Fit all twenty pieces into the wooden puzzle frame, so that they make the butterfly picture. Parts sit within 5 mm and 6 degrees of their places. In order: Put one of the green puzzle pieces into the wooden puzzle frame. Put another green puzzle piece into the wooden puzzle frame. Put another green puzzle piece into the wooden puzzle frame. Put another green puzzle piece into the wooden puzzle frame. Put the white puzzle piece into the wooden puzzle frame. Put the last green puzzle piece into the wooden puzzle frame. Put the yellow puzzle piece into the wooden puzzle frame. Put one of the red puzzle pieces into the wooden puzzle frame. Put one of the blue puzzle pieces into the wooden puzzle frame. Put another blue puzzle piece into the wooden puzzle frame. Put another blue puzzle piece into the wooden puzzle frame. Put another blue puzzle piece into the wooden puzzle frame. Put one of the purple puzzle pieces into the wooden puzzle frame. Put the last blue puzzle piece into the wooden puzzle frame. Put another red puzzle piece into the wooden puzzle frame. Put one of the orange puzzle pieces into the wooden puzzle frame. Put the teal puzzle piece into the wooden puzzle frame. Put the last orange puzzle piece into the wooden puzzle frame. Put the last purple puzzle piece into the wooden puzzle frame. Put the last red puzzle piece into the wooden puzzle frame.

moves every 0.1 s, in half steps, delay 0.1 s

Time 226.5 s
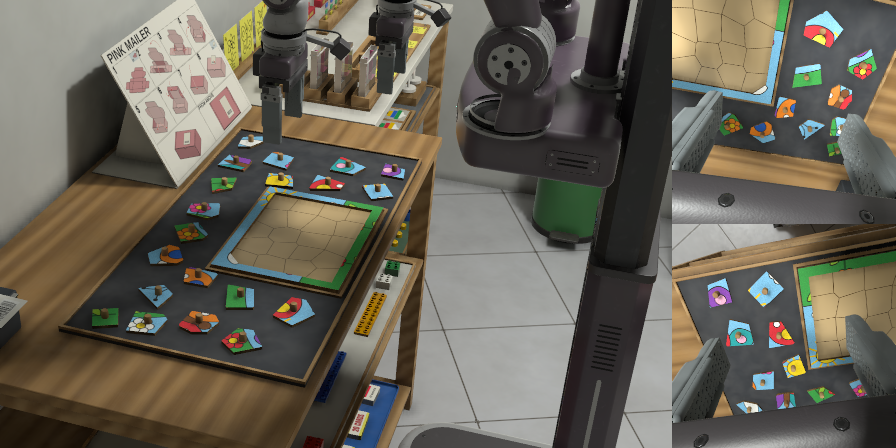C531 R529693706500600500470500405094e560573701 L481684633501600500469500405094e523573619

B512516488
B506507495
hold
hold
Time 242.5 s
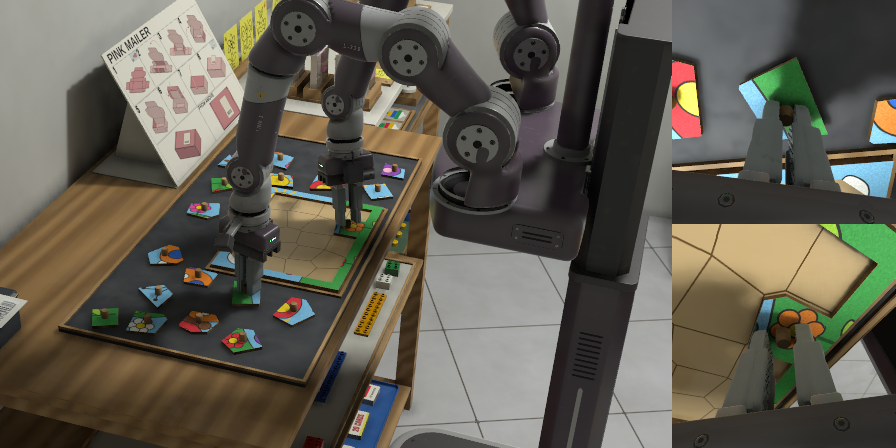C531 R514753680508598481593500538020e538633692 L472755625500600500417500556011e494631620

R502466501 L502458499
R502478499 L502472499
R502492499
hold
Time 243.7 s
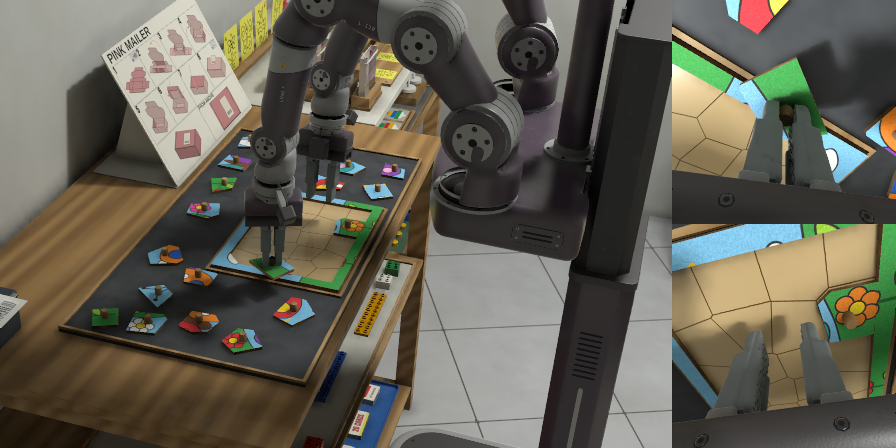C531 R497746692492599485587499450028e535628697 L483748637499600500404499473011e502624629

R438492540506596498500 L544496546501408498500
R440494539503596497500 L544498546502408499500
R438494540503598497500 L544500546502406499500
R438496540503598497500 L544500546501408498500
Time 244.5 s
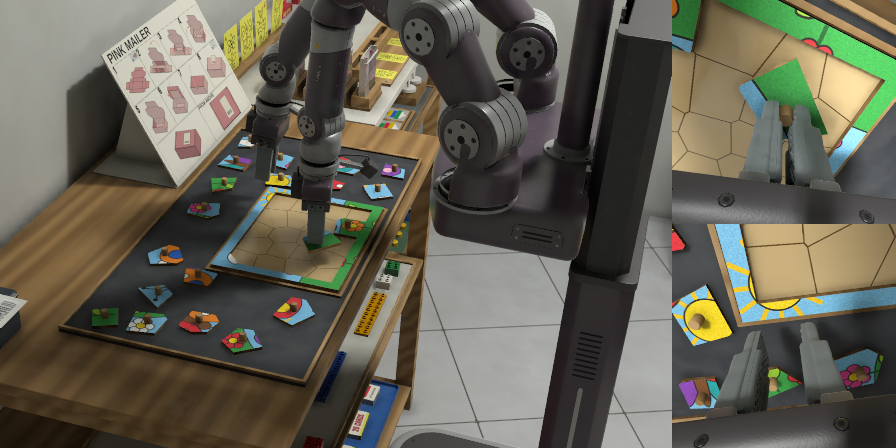C531 R470744710491599504459500409028e521635702 L502749657500600500509500400011e513623646

R438498540499598498500e482526509 L539504543502416499500e531506531
R440500537499594498500 L534502534500430500500
R445502534498586499500 L525504524500450500500
R456502527498572501500 L514518513502472499500
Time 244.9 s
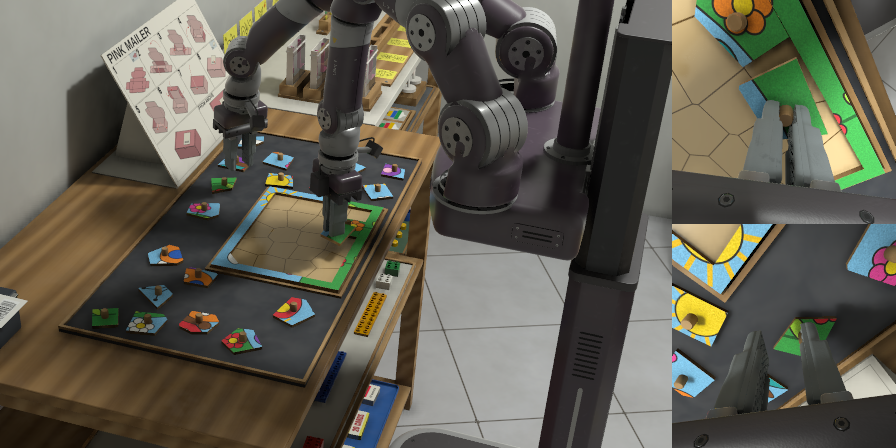C531 R457745719497600507410500457028e514647705 L509750664499600500557500418011e519624652

R468500519498554501500 L505528505502490499500
R482500509498530501500 L502520499
L501506498500500500500
hold
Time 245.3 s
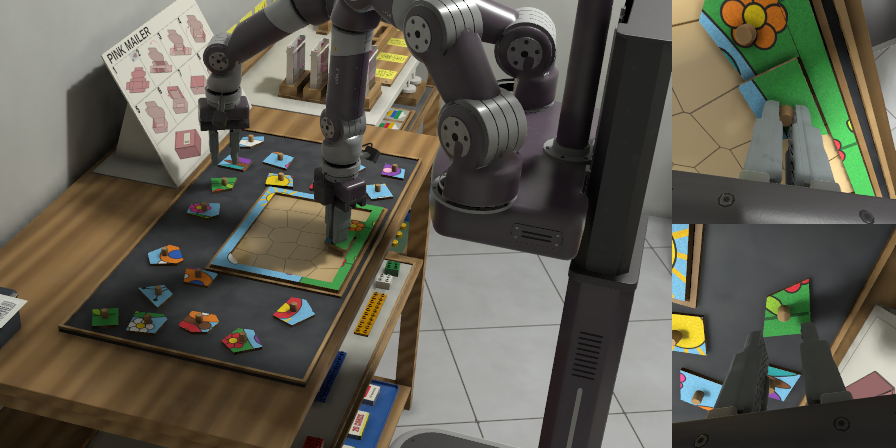C531 R452745722499600506402500482028e512654707 L509754665500600500561500421011e518628653

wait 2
R502498499
hold
L500500500
hold
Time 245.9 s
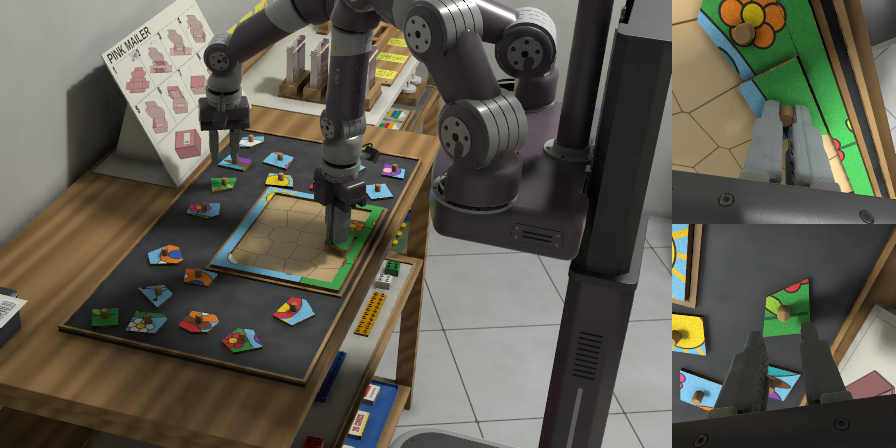C531 R452745722498600506402500481028e513654707 L509754664500600500561500421011e518628654

hold
L501498498
hold
R501504498 L501498498
R499516498 L501500496
R499526498 L500504494
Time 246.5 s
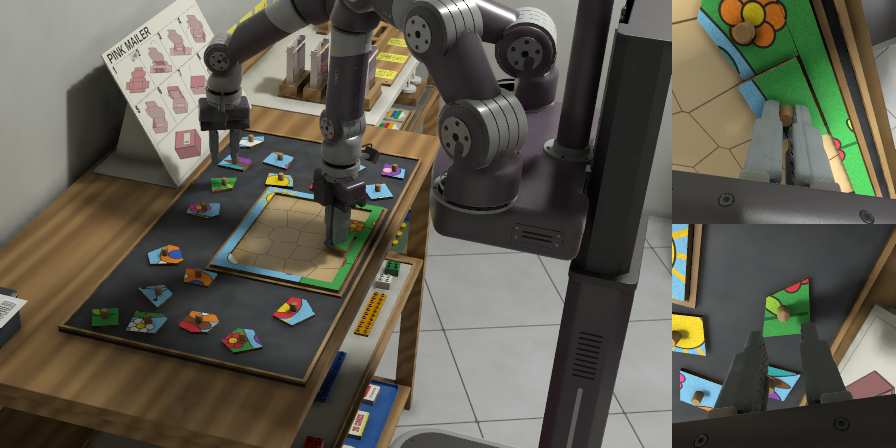C531 R452746722498600506402500481028e512655707 L509754664500600500561500421011e518628653

R499528498 L501506496
R501528498 L501506498
R502528499 L504504501
R502524499 L505502503
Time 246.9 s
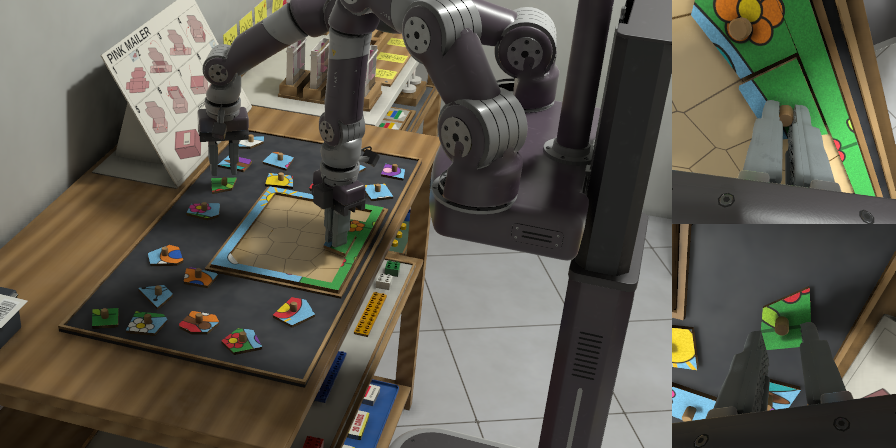C531 R452753722499600506402500481028e512661707 L509756664500600500561500421011e517629654

R502518501 L505502503
R500510500
R502504499
R502500499
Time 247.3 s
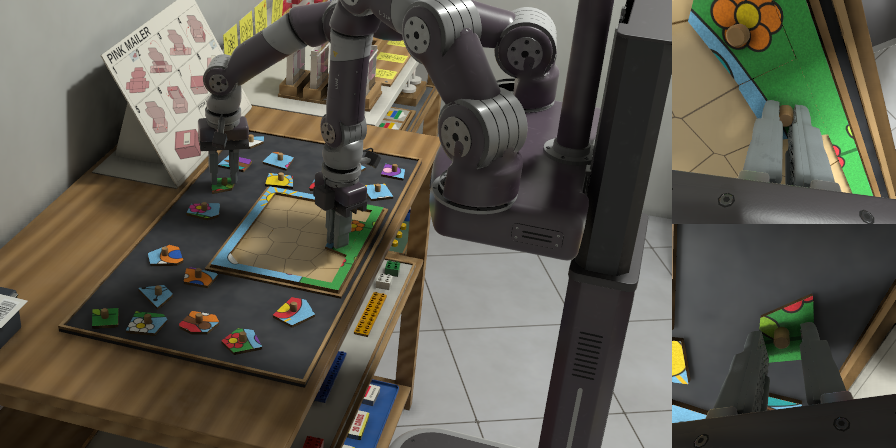C531 R452756722499600506402500481028e511664707 L510756664500600500561500421011e517630654

hold
hold
R501498498500500500472 L502500499500500500510
hold
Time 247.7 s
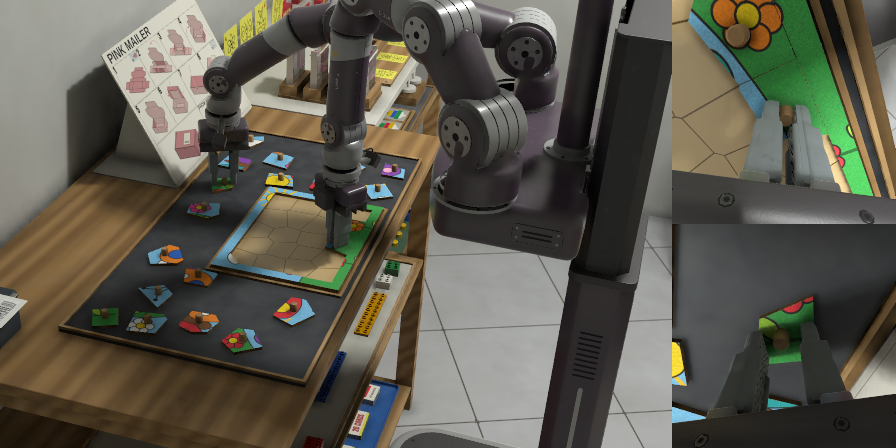C531 R451757722499600506402500481027e511664707 L510756664500600500561500421021e517630654

hold
hold
R504496499 L501496498
R504484499 L501488498
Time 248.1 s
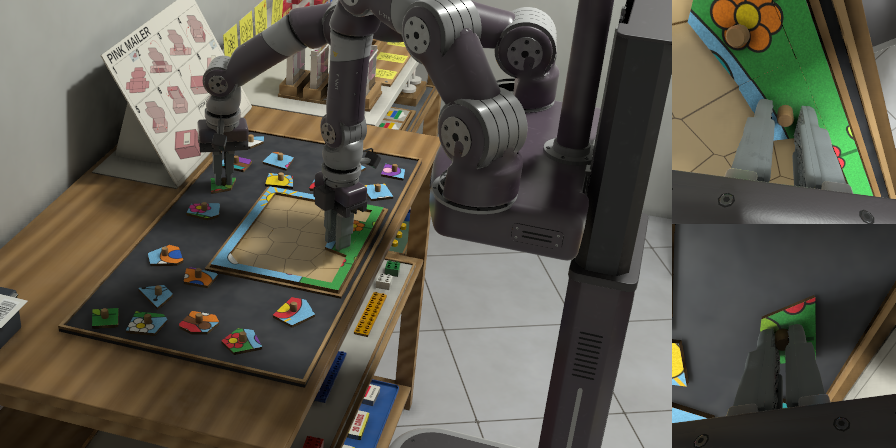C531 R452757722499600506402500481010e511664707 L510756664500600500561500421021e517630654

R502472499 L502480499
R502462499 L502470499
R502458499 L503466497
R504472499 L502478499
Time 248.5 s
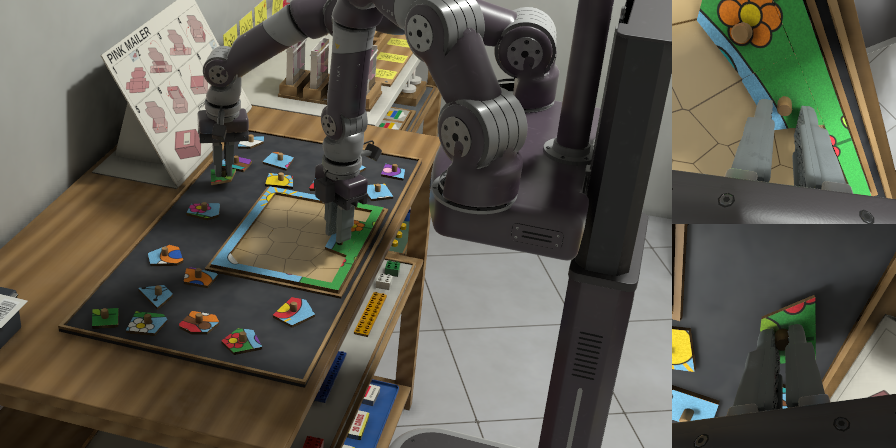C531 R452750722498600506402500481010e512658707 L510751664500600500561500421021e519625652

L502492499
hold
hold
R501496498
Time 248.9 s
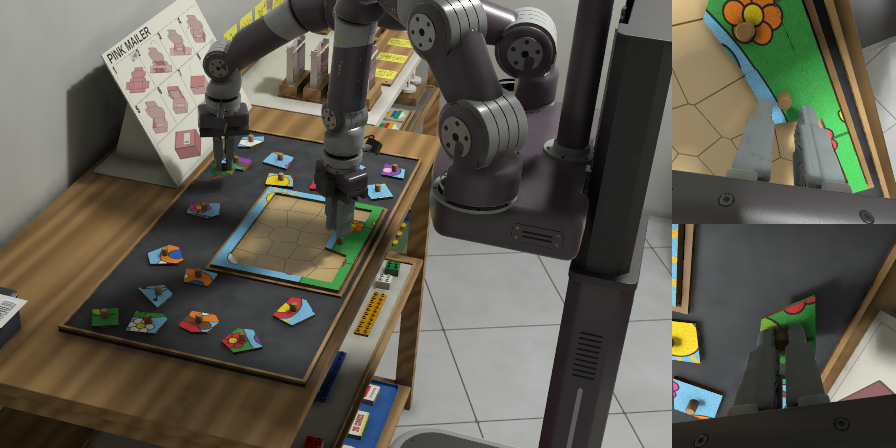C531 R452749722499600506402500481010e512657707 L510750664500600500561500421021e520624652

hold
hold
R503496497
hold
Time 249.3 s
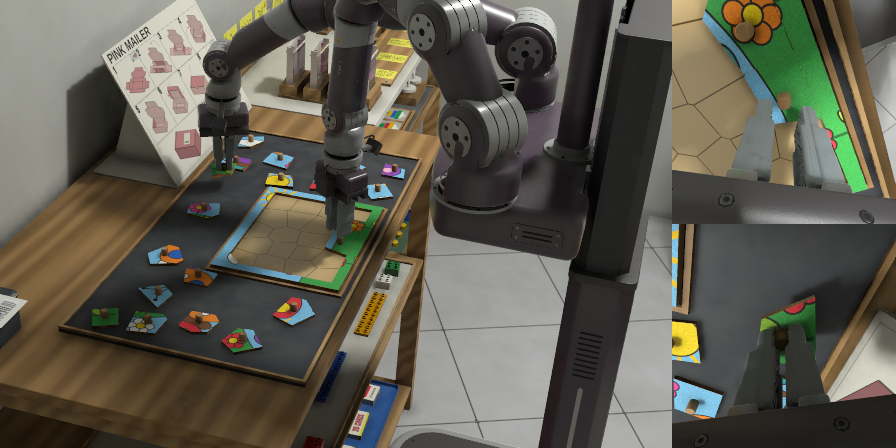C531 R452748722499600506402500481010e512657707 L510750664500600500561500421021e520624652

hold
hold
R518496474500476500500 L476496480501506502508
R535494447500448500500 L448492461499512502500
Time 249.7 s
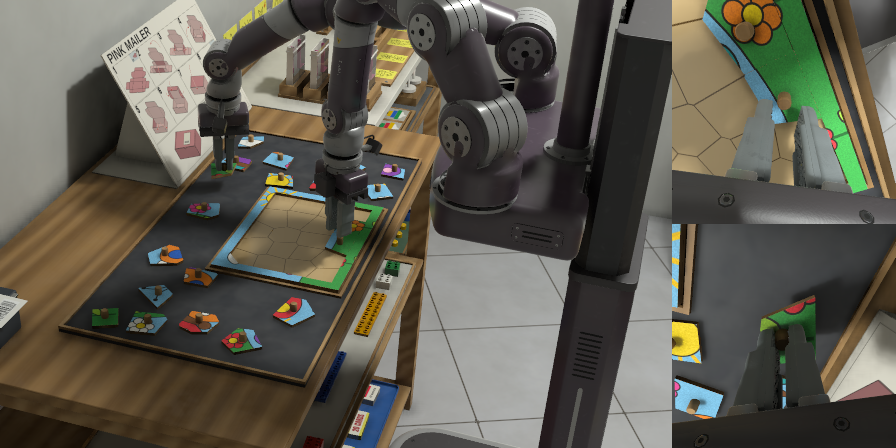C531 R453748720498600506403500474010e512654706 L508750663500600500560500420029e518624650

R548492425502430499500 L425490446499516502500
R557492414500418500500 L410488438499520502500
R562492408500412500500 L403488436497522503500
R562492408499410498500 L401488436497522505500
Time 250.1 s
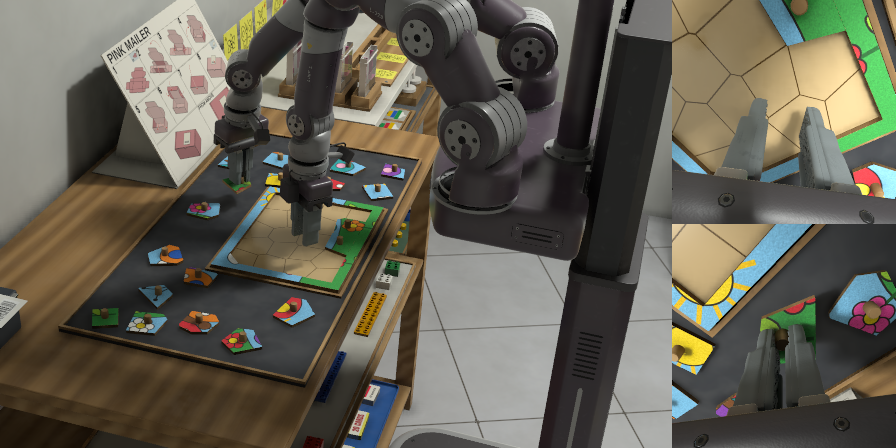C531 R464747702494600505434500425010e517640696 L490748651499600500548500412029e507623639

R562494410499408498500 L403488434497522505500
R562496408499408498500 L403488434497522505500
R562498408499410498500 L403490434497520505500
R560500409499410498500 L401492434497520505500
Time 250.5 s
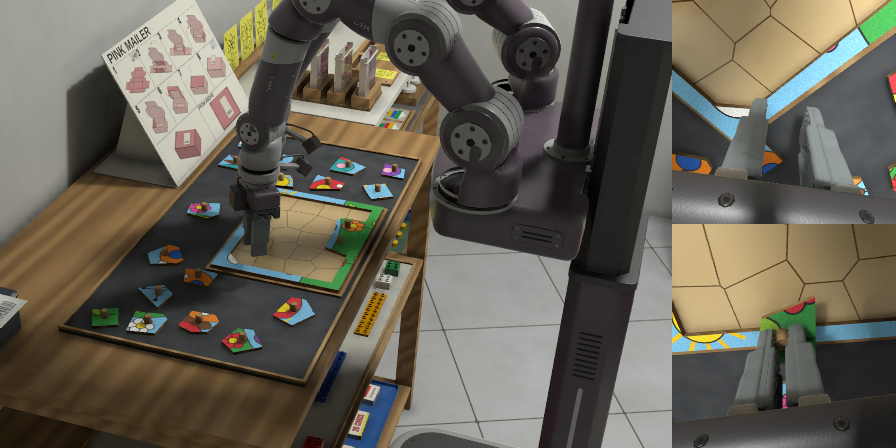C531 R476746682492600501497501400010e522633685 L468746638496600500533501406029e498625627

R560502409498410499500 L403492436497522505500
R560502411498410499500 L406494437497522505500
R560504411499408498500 L403494436497522505500
R560504409499410498500 L403494436498522507500
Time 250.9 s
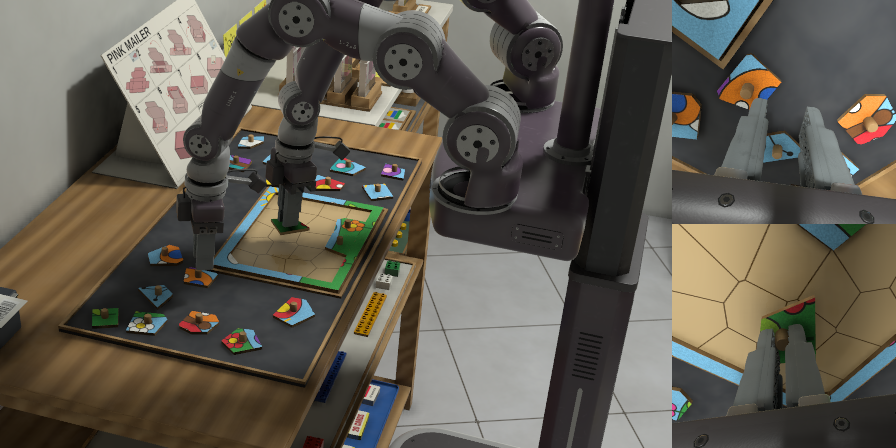C531 R488747662494600497561501421010e526630674 L447745625494600499517500402029e490631617

R557504414498416499500 L404496437498520507500
R553504421498420499500 L404496437497520505500
R544504434499434498500 L409496440499520504500
R532506450499450498500 L416498444499520504500
